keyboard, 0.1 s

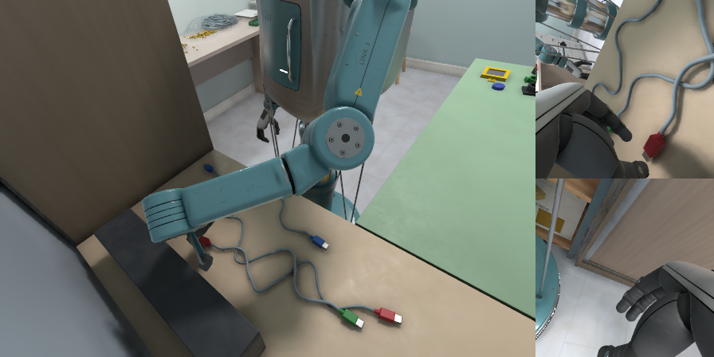R -55 728 1005, 26 96 13, -86 29 -43, 43, tips 15 18 124, 21 76 125, 4 76 125. L -208 505 345, -45 89 8, -47 -16 -87, 16, tips 15 -25 124, 16 -69 125, 6 -43 74. Base. Camera 1339, -7 70 71, 99 10 0

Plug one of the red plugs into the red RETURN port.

L> f7 w1
